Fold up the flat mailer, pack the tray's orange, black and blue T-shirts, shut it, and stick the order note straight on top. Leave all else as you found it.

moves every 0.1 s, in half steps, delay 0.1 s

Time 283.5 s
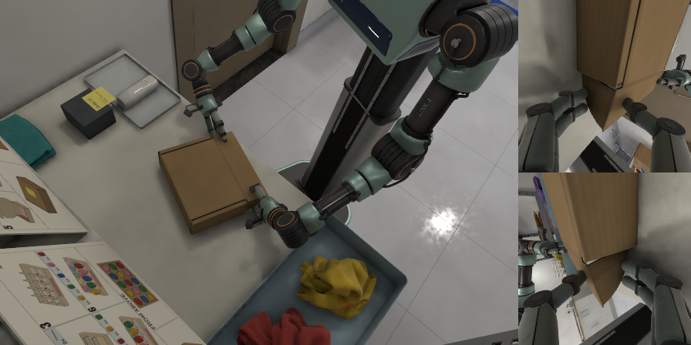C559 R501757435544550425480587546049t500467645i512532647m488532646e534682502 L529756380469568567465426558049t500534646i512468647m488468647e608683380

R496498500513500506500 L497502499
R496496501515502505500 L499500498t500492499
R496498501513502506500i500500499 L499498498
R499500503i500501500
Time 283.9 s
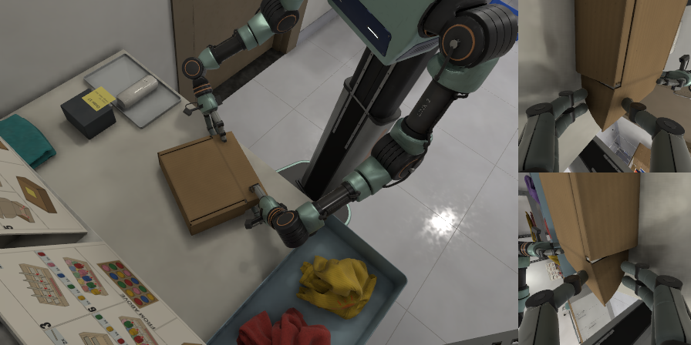C559 R500756435542556429478583552046t500469645i512531647m488532646e537683503 L529755380469568567465427558047t500532646i512468647m488468647e608684381

Rt500510498 L502502499
Rt500509498 Lt500494499
Rt500508498
Lt500495499
Rt500507498
hold
R499502503505500502500t500506499 Lt500496499
R499498503508500503500t500506499 L502502499500500500500
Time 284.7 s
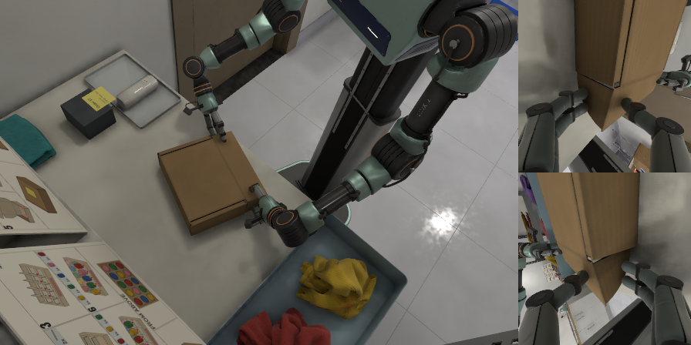C559 R500756435542558430477581553046t500469645i512532647m488532646e539683504 L529755380469568566464427558047t500532646i512468647m488468647e608684381

R499496503508500505500t500506499 L502502499503500501500
R499496503508502505500t500505499 Lt500496499
Rt500504499
Rt500503499 L502500499t500497499
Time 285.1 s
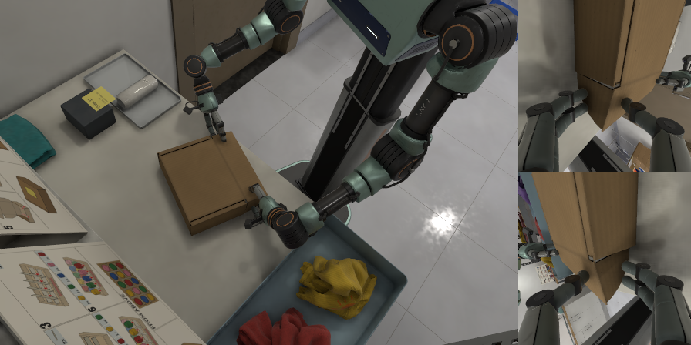C559 R500755435539563433475577558045t500470645i512532647m488532646e541684504 L529755380469567567465426557047t500532645i512468647m488468647e608683380

Lm500499500
Rt500502500
Rt500501500
R503504501 L503504501t500498500
R503508501t500501500 L503506501
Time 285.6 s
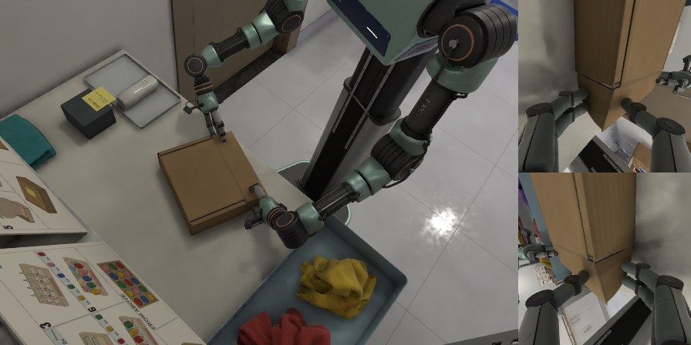C559 R500755435539563433475577558046t500469645i512532647m488532646e541683505 L529755380469567567465426557047t500532645i512468647m488467647e608683380

R502508499t500501500 L502508499i500500499
R502508499t500501500 L500510500
Lt500497500
Li500500501
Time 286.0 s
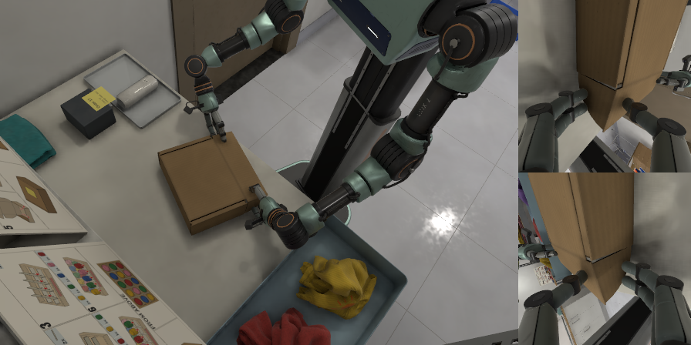C559 R500756435539563433475578558048t500467645i512532647m488532646e541683504 L529756380469567567465426557049t500534645i512468646m488467647e608683380

R499506496500500500500 L498506501500498500500
L498506501502498499500
R501506497497500499500 L498506501502500499500t500495500
L498506501502500499500
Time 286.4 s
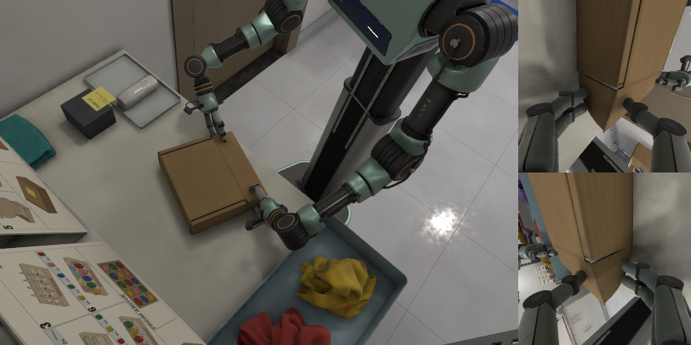C559 R500756435540562432475578557049t500466645i512532647m488532646e540683504 L529756380468566568465425556050t500535645i512468647m488467647e607683379

R500504496499500498500 L499506503503500501500
R500504496499500498500 Lt500494500
R500504496497500499500 L499506503502498499500
R500504496497500499500t500504500 L499506503502498499500t500494500
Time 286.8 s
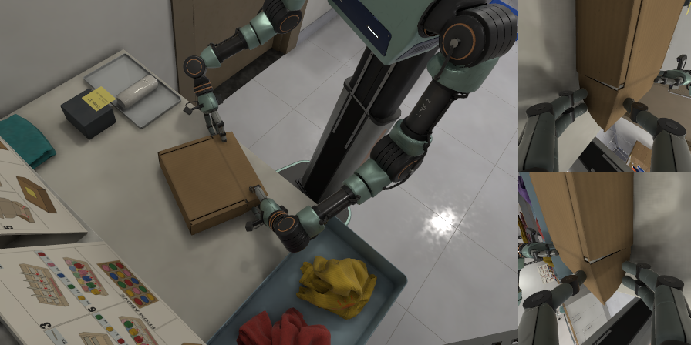C559 R500756435541560431476580555050t500466645i512532647m488532646e539683504 L529756380467564570466423555050t500535646i512468647m488467647e607683379

Lt500493500
L499506503500500500500i500500499
hold
Lt500493499
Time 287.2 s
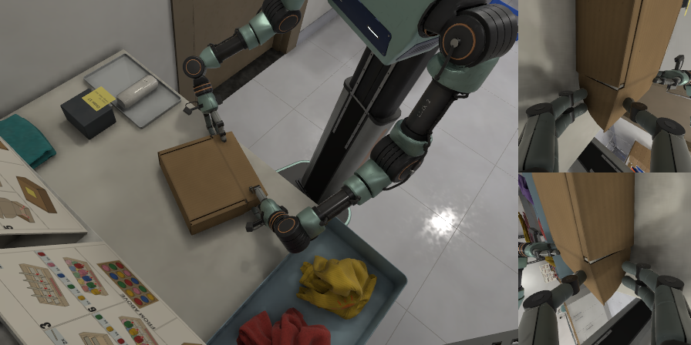C559 R500756435541559431476580554050t500466645i512533647m488532646e539683504 L529756380466563570467422554050t500534646i512467646m488467647e607683379

Rt500505500 Lm500501500
Lt500493499i500501500
R502504495 L499506503499500498500t500493499
R502506495500500500500t500505500
R500506496497500499500i500499500 L499506503502500499500
L499508503503500501500t500493499i500502501
R502506495497502499500 L498508501504500500500
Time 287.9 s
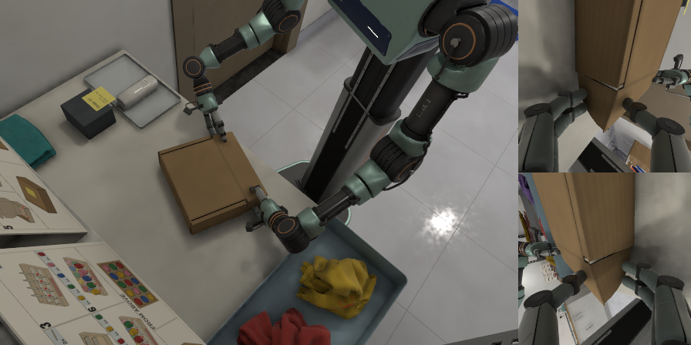C559 R500756435541558430476581553049t500466646i512533646m488532646e538683504 L529756380466562571467422553049t500534646i512467646m488467647e607683378

R502506495497502499500
R502506495497500497500 L498506501502498499500
L498506501503498501500t500493499
R500504494499500498500t500505500 L498506501
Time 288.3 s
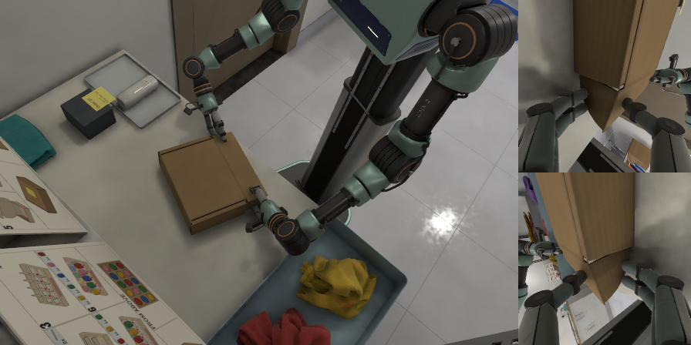C559 R500757435542555428478583551049t500466646i512532646m488532646e537683503 L529756381465559573468420550048t500533646i512468647m488468647e606683377

R500504496t500505500i500499501
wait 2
Rt500505499
R500506496 L496508501
R500508496i500499500
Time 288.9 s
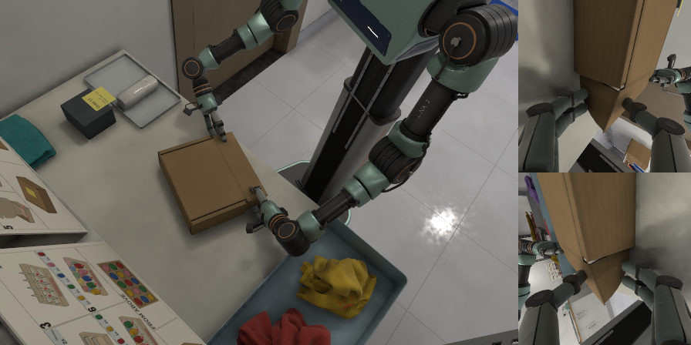C559 R500757435543555428478583551049t500467646i512532647m488532646e537683503 L529756381465559573469419550048t500533646i512468647m488468647e605683377

R500508494 L496508501
R500508494 L496510501499500498500
R500508494503500501500
R500508494i500499500
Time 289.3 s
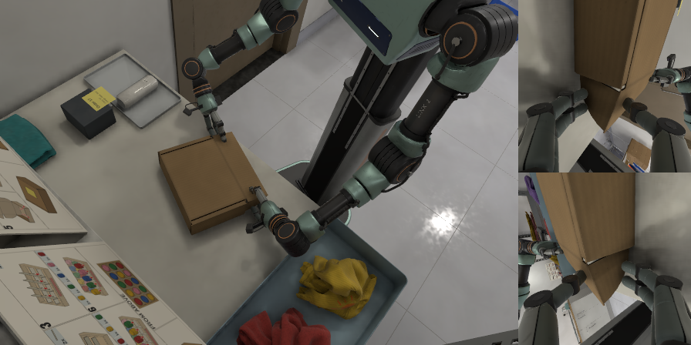C559 R500757435543555428478583550050t500466646i512532647m488532646e536683503 L529757380465559573469419550049t500534646i512468647m488468647e605682377

Rt500507499 Lt500492498i500500499
Lt500491498
hold
Rt500508499i500499499 Lt500491499
hold
Ri500500499
R500508494502502499500
R500508494499502498500t500508499i500499500 Lt500490499i500500501
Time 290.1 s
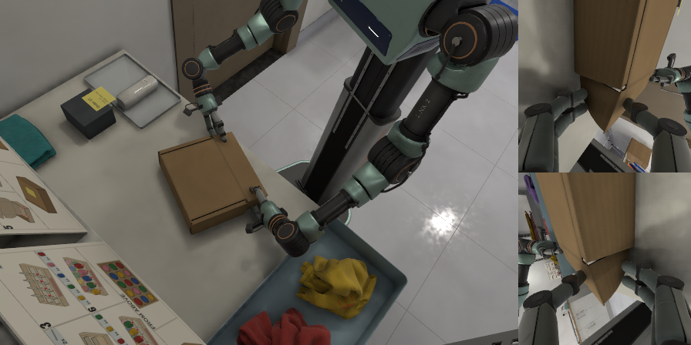C559 R500757435543555428477583550049t500466645i512532646m488532646e536683503 L529757381465558573469419550049t500534645i512468646m488468647e605682377

L496506501
R500508494499500498500m500500501
Ri500499501 Lt500490500
R500506494499502498500t500509499
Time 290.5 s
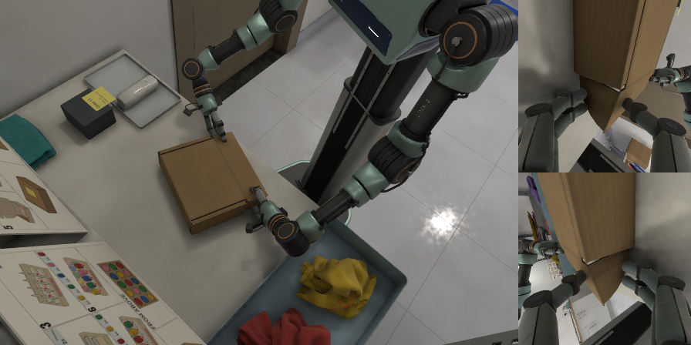C559 R500757435543553427479585549050t500466645i512532646m488533647e535682502 L529757381465559573469419550049t500533645i512467647m488467647e605682377

R500506494497502499500m500499500 Li500502500
hold
R501506491499500498500 Lt500491499
hold
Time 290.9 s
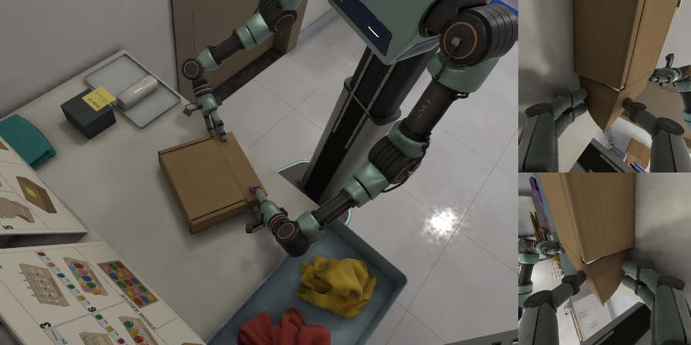C559 R500757435543552426479585548050t500466646i512533646m488533647e535682503 L529757381465558573469419550049t500533646i512467647m488467647e605682377

Rt500510499i500498502
Li500503500
hold
Lt500491498
Rt500510498 Lm500502500
R501506491502500499500 L496508501497498497500
R501506491503500501500
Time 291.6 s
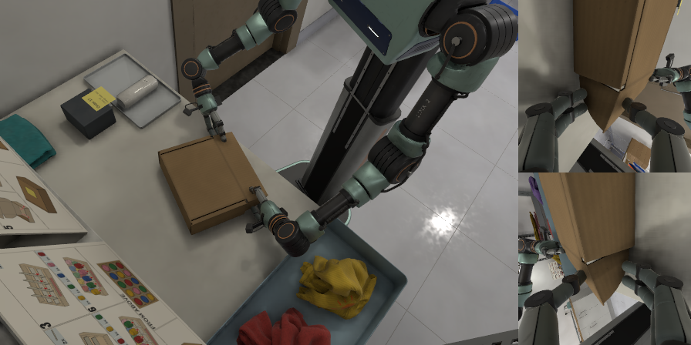C559 R500757435543553427479585548050t500466646i512533647m488533647e535682503 L529757381465558573469419550049t500533646i512467647m488467647e605682377

R502506493505502502500t500511498 L497508499494500496500
R500506494507502502500i500498500 L497508499494500496500i500503500
R500506494507500502500 L497508499494498496500t500491499i500503499
R499506496507500502500i500497499 L497508499494498496500m500500499
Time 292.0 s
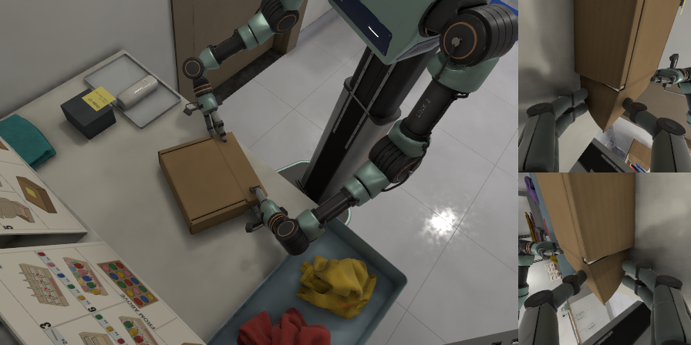C559 R500757435542556429477583552049t500467645i512533648m488533647e537683503 L529757381466561572468421552048t500533645i512469647m488468647e606683378

R499506496508502503500 L496508500493498494500m500499500
R499508496508502503500 Li500499500m500499500
Rt500509499 L497508499i500498500
R497508497504500500500i500500499 L496508500497500497500
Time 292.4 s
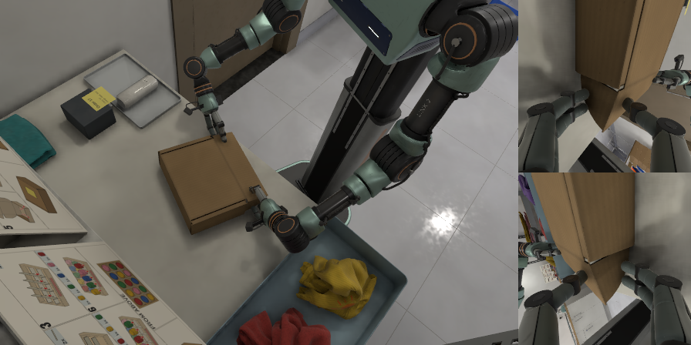C559 R500757435541559430476581554047t500467645i512531647m488532647e539683504 L529756381467563570467422554047t500533645i512470646m488468647e606683379

Ri500501500
hold
L497510499
Rt500508499i500501500
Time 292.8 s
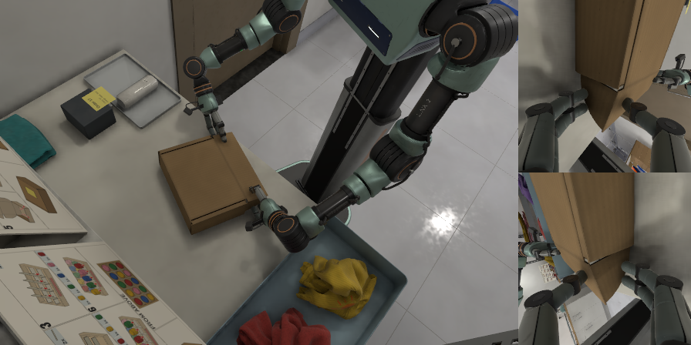C559 R500757435541559431476580554048t500467645i512532647m488532647e539683503 L529756381467563570467423554048t500533645i512468646m488468647e606683379

hold
R499506496 L497508499t500492499
R499504496 L497504499
R499504496
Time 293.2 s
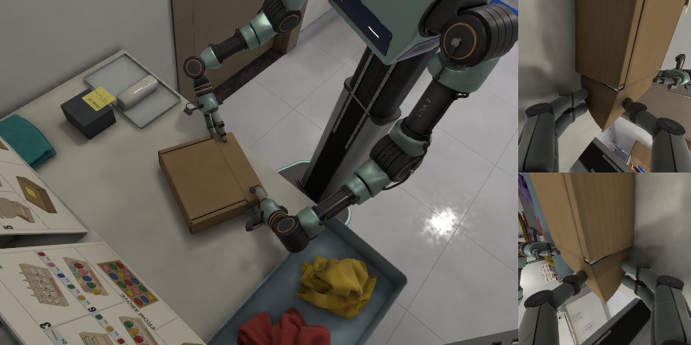C559 R500756435541560431476580555048t500467645i512533647m488532647e539683504 L529756380467563570467423554048t500533645i512468646m488468647e607683379

R499502498 L498502501
R501500497t500507499 L500502500
R502500499 L501500502
Rt500506499 Lt500493500
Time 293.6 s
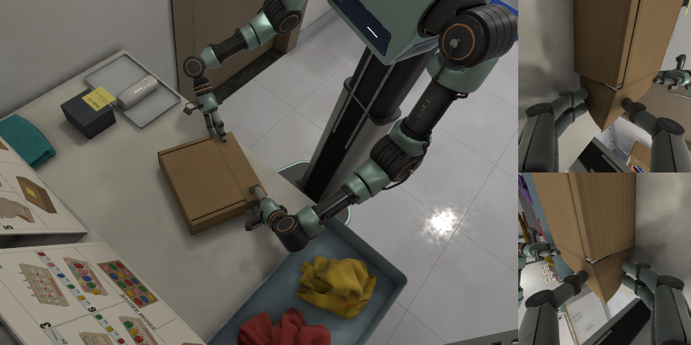C559 R500756435541560431476580555047t500469645i512533647m488533647e540683504 L529756380467564570466423554047t500532645i512468646m488468647e607683379

Lt500494500
Rt500504500 L502504499t500495500
hold
Lt500496499
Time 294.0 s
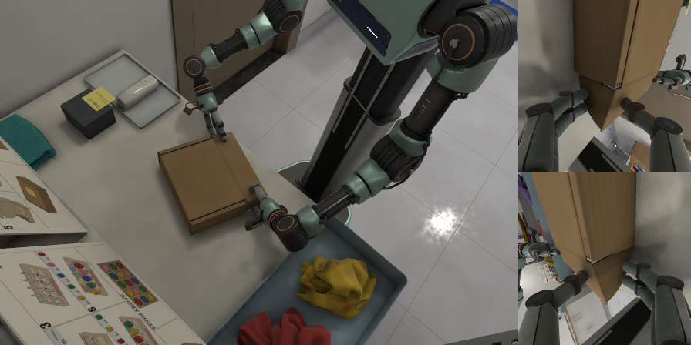C559 R500756435541560431476580555047t500469645i512533647m488533647e540683504 L529756380467564570466423554046t500531646i512468646m488468647e607683379

Rt500503499 L500502500497500499500t500496499
L503500501497500497500t500497499
Rt500502499 L503500501497500497500
L503500501497500497500
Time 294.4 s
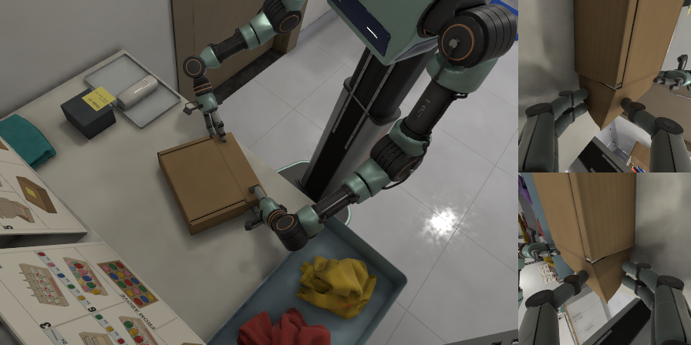C559 R500756435541560431476580555047t500468645i512533647m488532647e540683504 L529756380468565569465424556046t500532646i512468646m488468647e608683380

Rt500502500m500499499 Lt500498499
Rt500502500 L503500501
hold
Rt500502500 Lt500499500
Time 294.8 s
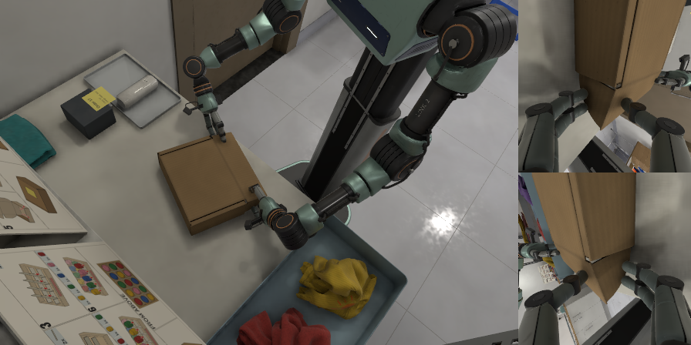C559 R500756435541560431476580555047t500468645i512533647m488531646e540683504 L529755380469566568465425556047t500532645i512468646m488468647e608683380

Rm500501501
Rt500501500 L503502501498500501500
R504502500503500501500 L503502501497500499500t500499500
R504504500 L503502501497500499500
R502504499503500503500 L503502501495500498500t500499500
R502504499508500503500 L500504500492500497500
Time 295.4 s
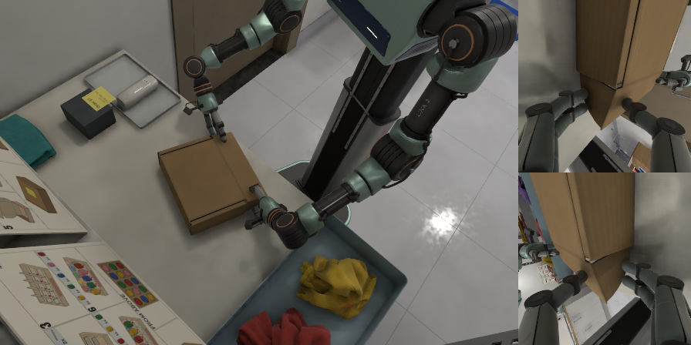C559 R500756435540561432476579556049t500467645i512533647m488533647e540683504 L529756380469567567465426557048t500533645i512468646m488468647e608683381

R502504499511500506500 L500504500490500495500
R502504499511500506500 L502504499487500494500
R502506499513500506500 L502504499486498492500
hold
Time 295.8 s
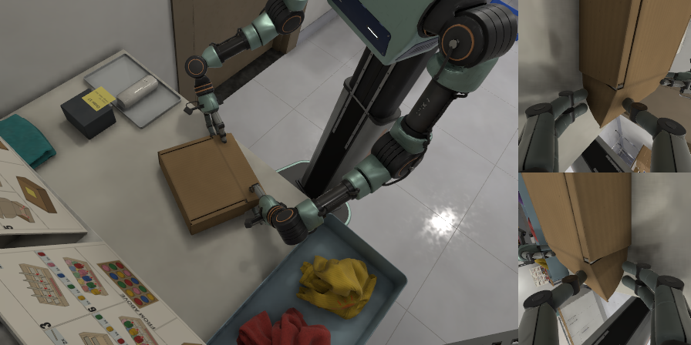C559 R500757435538567436473574561049t500466645i512533647m488533647e542684504 L529756380471573562462432563049t500534645i512468646m488468647e609684383

L498502501497500497500
R502504499 Lt500497500
hold
hold
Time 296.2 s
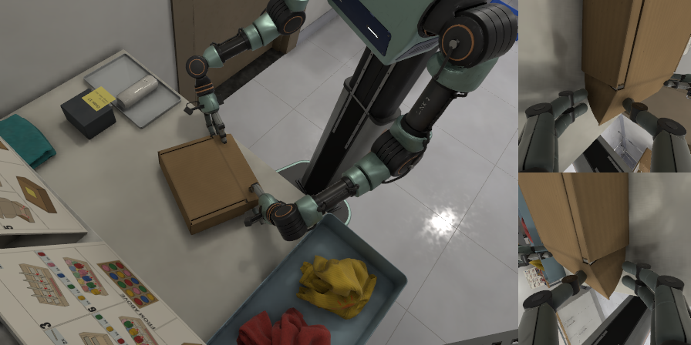C559 R500757436538568437472573563050t500466645i512533647m488533647e542684504 L529756380472575560461434564049t500534645i512468646m488468647e609684383

Lt500496500
R502502499507498512500t500503501 L500500500488502502500
R499496498518496530500 L497496499467508509500
R499492496525492542500t500504500 L497492499452514514500t500498500i500498500m500498500
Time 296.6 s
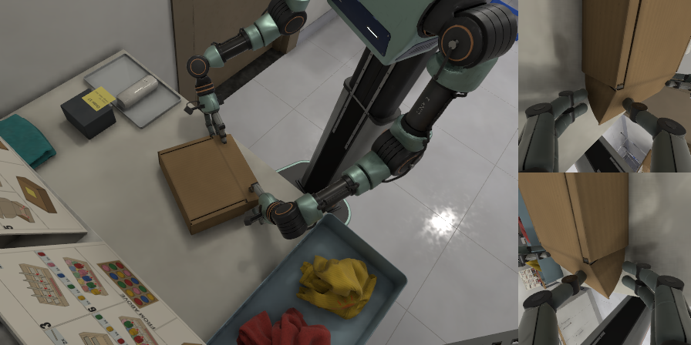C559 R499756436532575442464567566050t500466646i512533647m488533647e546684504 L529756380472579554464439571049t500534645i512468646m488468647e611684387

R499490496527492547500 L497490499447514518500
R499490498521492550500t500502500i500501500m500501500 L497492499451514523500t500499500
R499492498509490552500t500501500 L497492499454514531500
R499494498501488553500 L497492499456514536500t500499500
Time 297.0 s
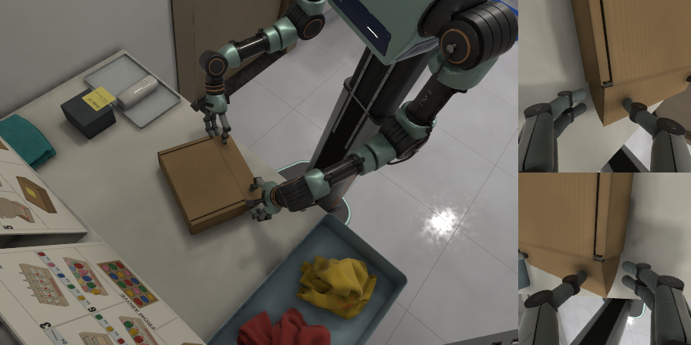C559 R498754435507588453441542569050t500466646i512533647m488533647e561684501 L528754379461588527481463591051t500534646i512467646m488466647e618684400

R499494498499488554500 L498492501456514536500t500499500
R500494500497488553500t500501500 L498492501456514536500
R500494500497486553500 L498494501456514536500t500499500
R499496498498486555500t500501500 L496496501461518537500
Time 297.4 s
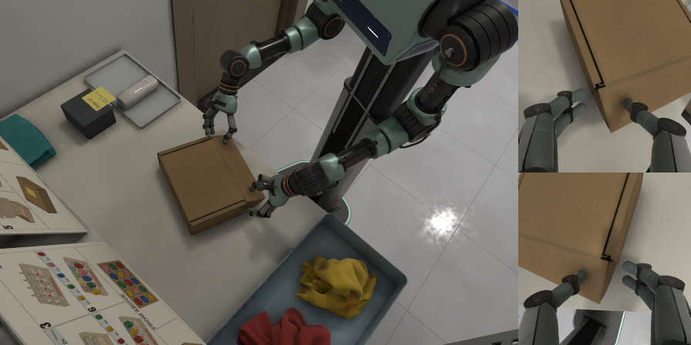C559 R497752435479584449424519562051t500465646i512533647m488533647e576682502 L527752378441580507497490599052t500536646i512467646m488466647e627681412

R499496496495484553500 L496496500466524539500
R499496496491480549500 L495496498472530539500
R497498497489474543500t500501499 L495496498473532536500
R497498497487470539500 L495496498475532535500
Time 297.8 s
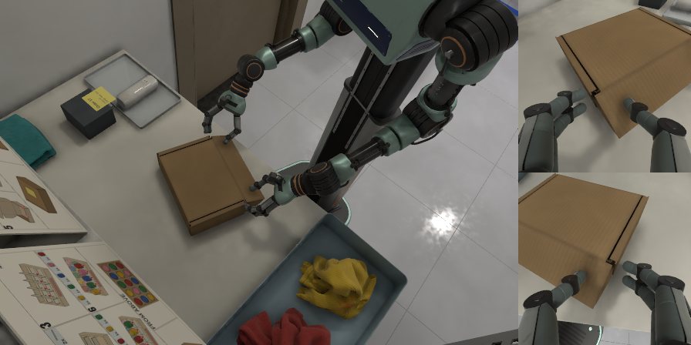C559 R497751434462571441415497552051t500465646i512533647m488533647e583679503 L526750379424565505514510599052t500535646i512467646m488466647e633680412

R495498498488470537500 L494498500477532535500
R497500497488470537500 L493498498477532535500
R497500497487470537500 L493498498477532535500
R497498497487470537500 L493500498478530532500
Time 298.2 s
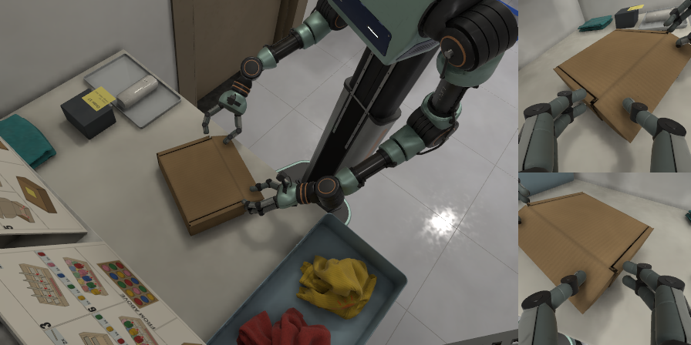C559 R497749433461552424408476532051t500465645i512533647m488533647e579680511 L525749379412544516533533589051t500535646i512467646m488466647e635681403

R494498496487470537500t500501501 L489498498478536521500
R493500494487468539500 L485496499479544506500
R493498492495462532500t500500501 L482494503480550493500t500501500
R491496488509456518500 L482496505482552486500
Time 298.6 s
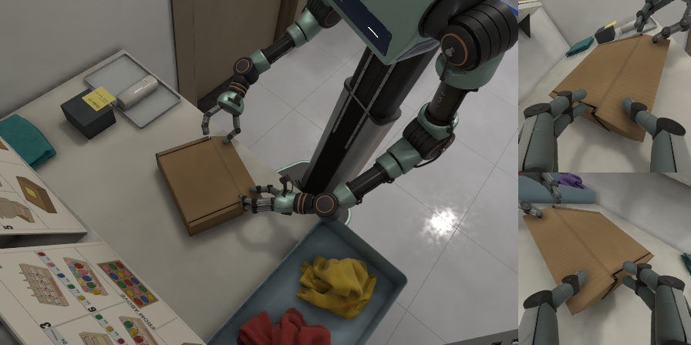C559 R496748431469536412411456513049t500467645i512533647m488533647e571681513 L523748380416541536554547570050t500533645i512467646m488466647e630683394

R492496486520452507500 L482496505483552483500t500502500
R492498484525452503500t500498501 L482498505482550481500
R494498483526452505500t500497500 L488498502486536486500
R496498484524452506500
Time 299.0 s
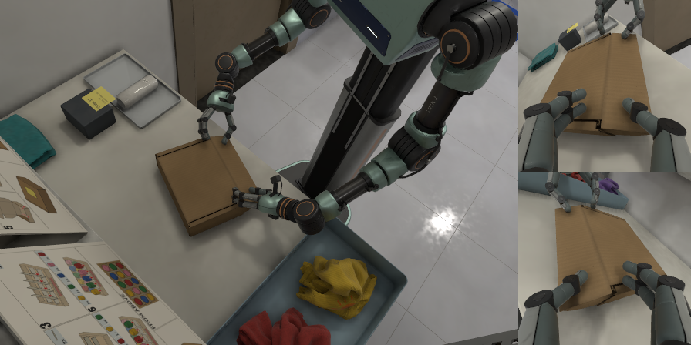C559 R496748428498549413415454476050t500467646i512534647m488533647e560683512 L520748382437555555578545543052t500535645i512467646m488466647e619684387

R498500490519464504500t500497500 L500500500499504498500
hold
hold
Rt500497500
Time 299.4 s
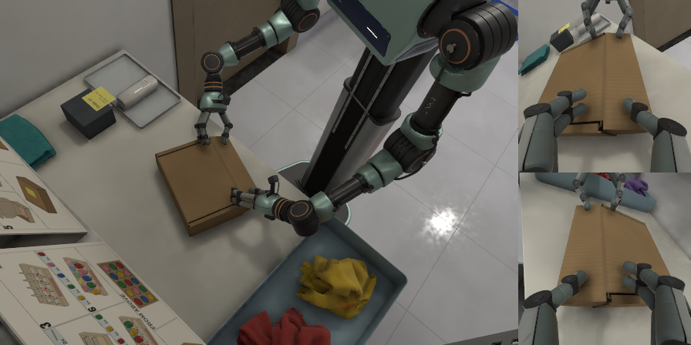C559 R496748427511556418420455459051t500466645i512534647m488533647e554684509 L520748382439556556579544542051t500535645i512467646m488466647e618684387

Lt500501501
L500488500
L500472500t500499500i500501500m500502500
Rt500498501 L472468500507500491500t500496499i500502500m500503500
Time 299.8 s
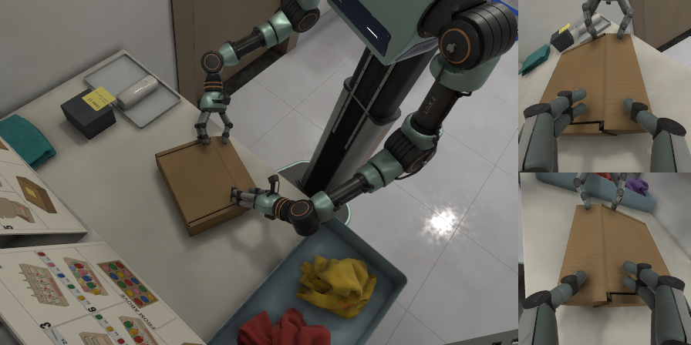C559 R496748427511556418420455459052t500465645i512534647m488533647e554684509 L519745382439556556579545542052t500535646i512467646m488466647e619684387

L434480502516500475500t500498499i500500501m500501500
L403490499523500465500t500499500i500501500
L399496500522500463500
L429502500516500475500
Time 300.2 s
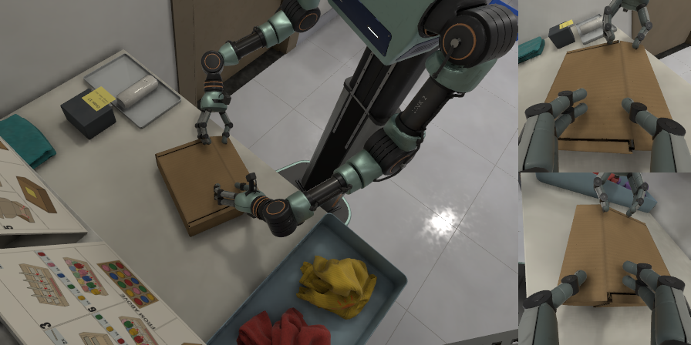C559 R496748427511556418420456459051t500465646i512534647m488533647e554684509 L503743381451559564586521546049t500533645i512468646m488467647e596682382

L470512501
L500522500501500497500
R503502501t500497500i500502500m500502500 L504522500
R500506496498498505500t500492500i500506500m500506500 L503522501
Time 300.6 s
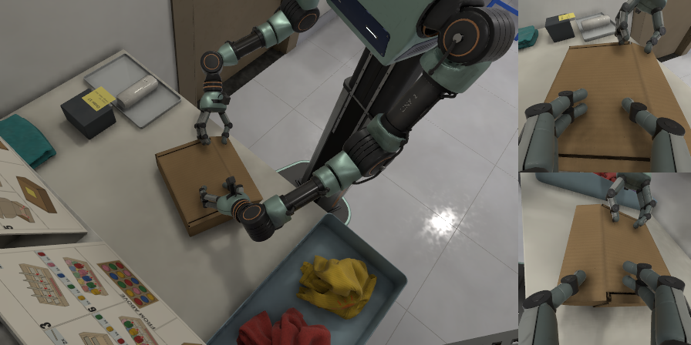C559 R496748427511556418420455459052t500465646i512534647m488534647e554684509 L499746382454559567587514547048t500533645i512468646m488467647e589680379

R495514487497496508500t500490500 L502530499
R495520481490494513500t500490500 L502532499
R498522477482496520500t500491501 Lt500502501m500501500
R501520474476494526500
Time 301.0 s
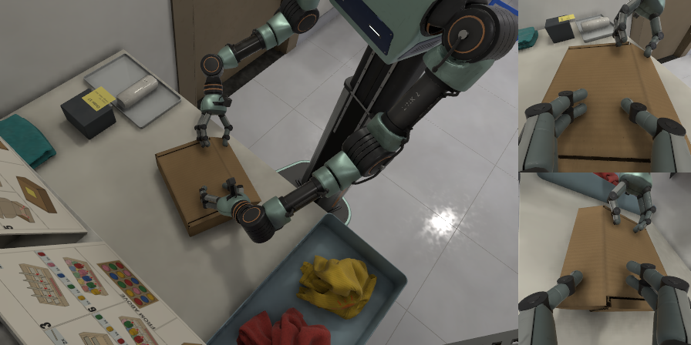C559 R496750424510550414426446460065t500457645i512539647m488539647e552684506 L499746382454558568587514547047t500532644i512468646m488467646e586678378

R504520471473492530500
R501520470470490533500t500499500 Lt500503502
R495518470466488535500t500501500 Lm500502501
R490516474467486532500t500503500 Lt500504503
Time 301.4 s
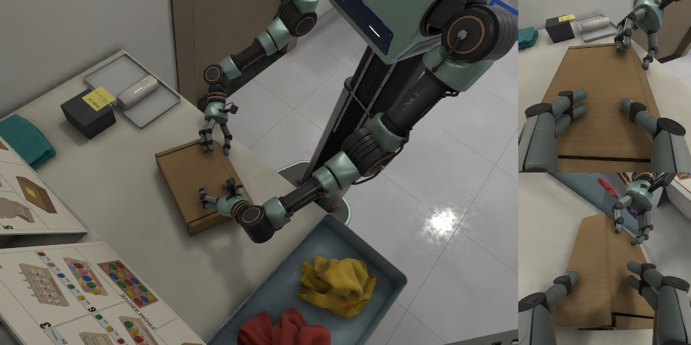C559 R498753420509534406442425468069t500453646i512539647m488539647e548684502 L499746382454558568587514547047t500531645i512468646m488466646e586679378

R483512479472488528500t500505500 Lt500505502
R483506483482492520500t500506500 Lt500505502m500503500
R482502486t500506500 Lm500503500
R482498486t500507500 Lt500505502
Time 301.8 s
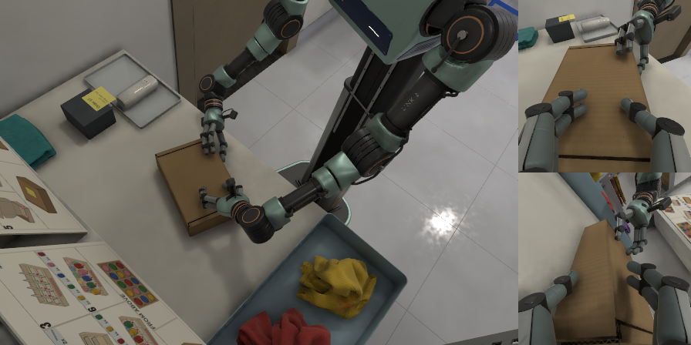C559 R497754418512523403454415474067t500455645i512539647m488539647e538683496 L499746381455558568587514547047t500532645i512468646m488467647e586679377

R482496486t500507500 Lt500505502
Rt500508500 Lt500506502
Rt500508500 L505532502m500503500
Lt500507502
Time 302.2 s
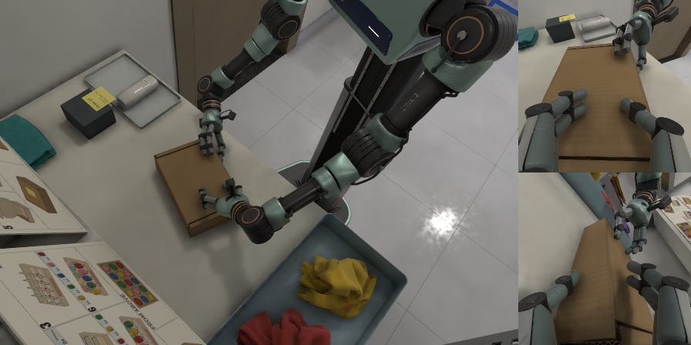C559 R496754417512523403454415474065t500457645i512539647m488539647e537683495 L499746381454558568587514547047t500532645i512468646m488468647e586678377

Rt500508500
Rt500508500
Rt500509500 Lt500508502
R487496490
R485496489497500503500t500509500 L508532503
R484496487495498504500t500509500 L508534505
R482496486494498507500 L510534505t500509501
